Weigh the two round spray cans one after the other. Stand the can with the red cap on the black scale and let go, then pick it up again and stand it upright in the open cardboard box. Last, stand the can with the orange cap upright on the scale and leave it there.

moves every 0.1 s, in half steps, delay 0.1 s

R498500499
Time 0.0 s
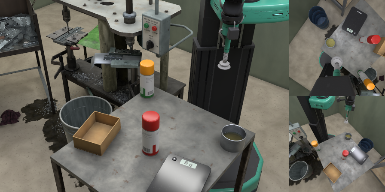C536 R574669522500600499400500492040e591540569

R477508494
R447522483498500499500
R420534473496500501500
R406538470493500502500
R403540469492500504500
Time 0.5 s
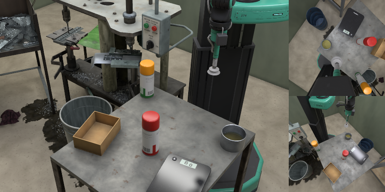C536 R562674518501600498400500492040e585543564

R403540469490500505500
R405538470490500505500
R406538470491498507500
R406538470491500507500
R405540470491500507500
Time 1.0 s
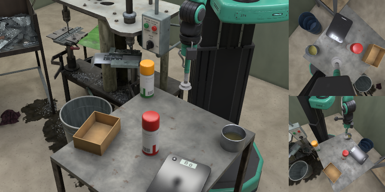C536 R537684510497599490400497491040e570554556

R403538469491500507500
R406538470493500508500
R416534474
R430530477
R454518486
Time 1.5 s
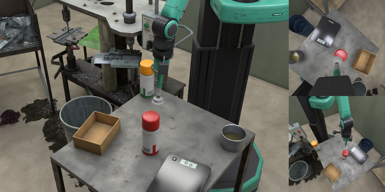C536 R513694502493599485401492492040e557568551

R481506495
hold
hold
hold
R502500501
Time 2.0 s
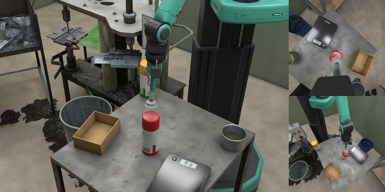C536 R508695500493599485401491492040e553573550

R502506501499500502460
R503526499
R503542497
R501544496
R499534496
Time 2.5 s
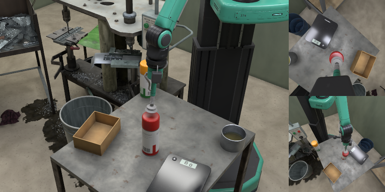C536 R509701500492599485401491492000e553576548

R501528498
R502522501
hold
R500506500
R497494497
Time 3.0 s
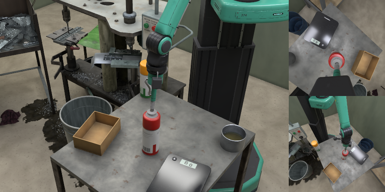C536 R509706500492599486401491492000e551581547

R495476496496500501500
R495448496
R496432499
R498452499
R498482499
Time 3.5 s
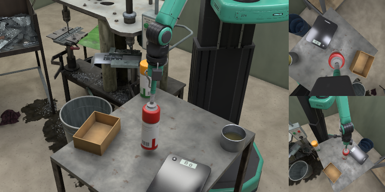C536 R509697499492599485401491492000e553574549

hold
hold
hold
hold
R498498499496500501500
R497498497
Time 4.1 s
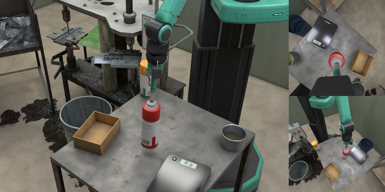C536 R509695499492599485401491492000e554573549

hold
R496500499
hold
hold
R513496469498500499500
R529496436499502497500
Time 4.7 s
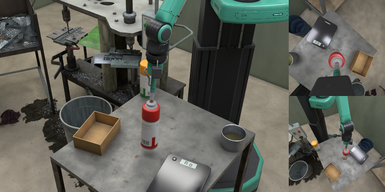C536 R509695499492598484401491492000e553573549

R538494414501502498500
R541498411501502498500
R542494407499504497500
R541496411499504497500
R539494410501504498500
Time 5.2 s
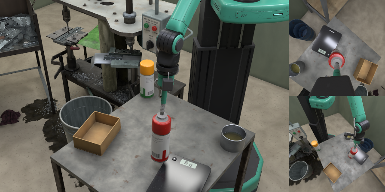C536 R518694479494599487400493494000e559579539

R540498412501504498500
R539506416500504500500
R532516429
R520526452
R506530477
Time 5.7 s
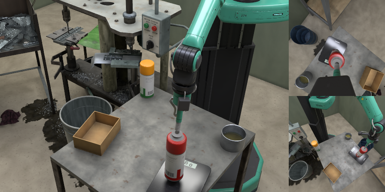C536 R529695457495599491400495497000e565594527

R501530492
R499524497500500500530
R499514497
R498508499
hold
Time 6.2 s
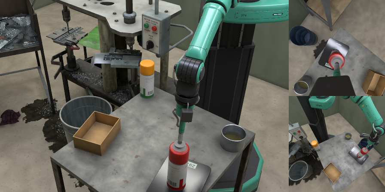C536 R530701454495599491400495496000e566602526

hold
hold
hold
hold
hold
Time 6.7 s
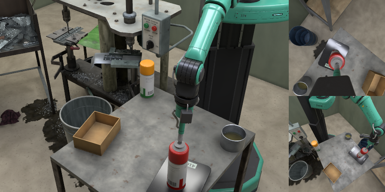C536 R530702454495599490400494496040e566602526

R502500505
hold
R502500505
hold
hold
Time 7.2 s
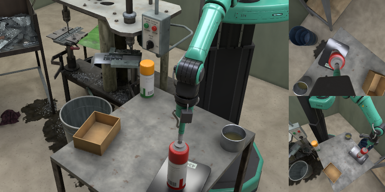C536 R530702454495599490400494496040e566601526

R501486503496500501500
R501470503490500503500
R500454500487500506500
R503448503489500507500
R504444501490500505500
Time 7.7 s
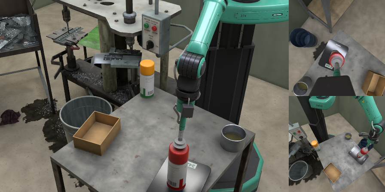C536 R530697455493599485400492497040e566593528

R504446501490500505500
R501466503
R501486503497500501500
R499500502
hold
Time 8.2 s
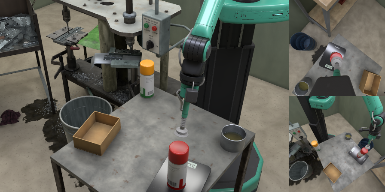C536 R531688455489597479401488498040e568581531

hold
hold
R499496502
R500494500
hold
hold
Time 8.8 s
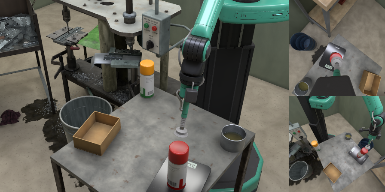C536 R531687455489597478401488498040e568581531

hold
R499530504500500500460
R496558505
R495564507
R496544501
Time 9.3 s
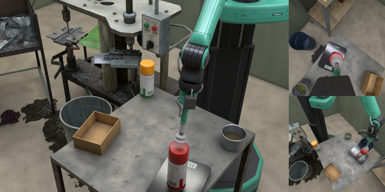C536 R530695455489597479401489498000e568586530

R499532504
R501522503
R501512503
R503508503
hold
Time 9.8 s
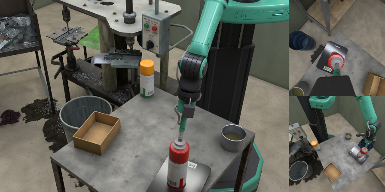C536 R530702455489597479401489498000e567591529

R497500497
R495490496
R495474496
R496450494
R497440497
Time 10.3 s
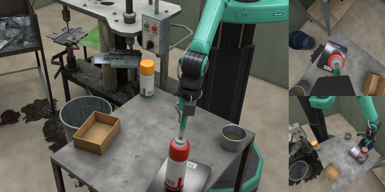C536 R530700456489597480401488498000e567591529

R499456497
R498482499
hold
R497500497496500499500
hold
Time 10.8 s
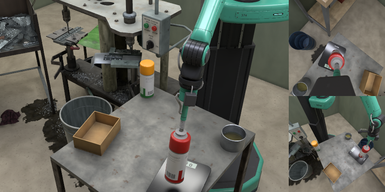C536 R530691456489597479401488498000e567585530

hold
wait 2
R498500495
R496502492
R496502492
hold
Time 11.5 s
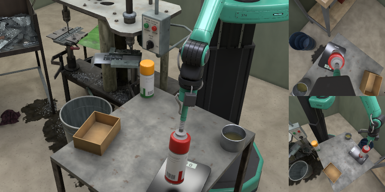C536 R530691455489597479401488498000e567585530

hold
hold
R470496523497500501500
R440492548497502501500
R421490565498514499500
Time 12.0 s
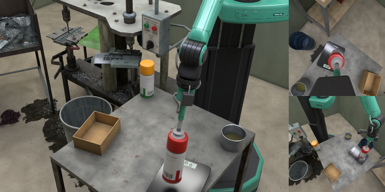C536 R527691458488597479401487498000e567585531

R418490568499526496500
R417490570500532494500
R417490570500532494500
R418488568501532496500
R418488568501534498500
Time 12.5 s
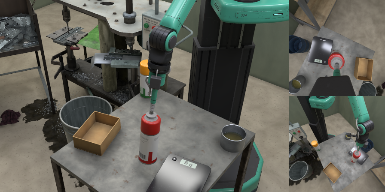C536 R506689477488598483403492522000e556581539

R418488568499534497500
R417488572499534496500
R417490572499532496500
R417492570499532496500
R418494568499532497500
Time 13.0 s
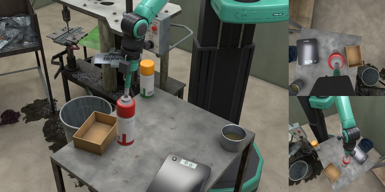C536 R484686495488599489413495549000e546582547

R419496571499532497500
R418498573498526499500
R420498567498516499500
R436498553499508502500
R452500538
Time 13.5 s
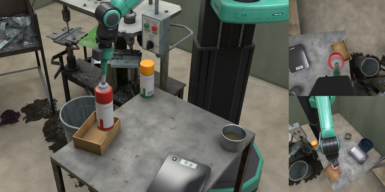C536 R464685513489599492426497567000e536590556

R465498526
R479500516
R490500503499500504500
Re498482495
Re495482496
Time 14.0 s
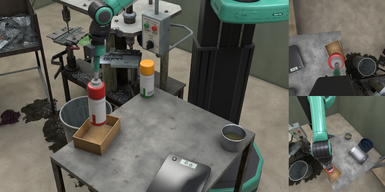C536 R458685518487599493426496568000e533594559

Re494486498
Re494486498
Re494486498
R497506501
R496530499
R496558499498502499500
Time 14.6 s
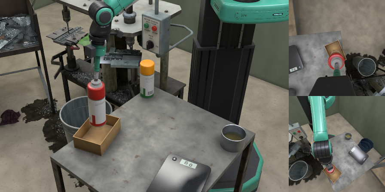C536 R458686518487599493426495568000e533593559

R496570499498504499500
R494564498
R495548496497502503500
R497536497e495518496
R496526499e493512495
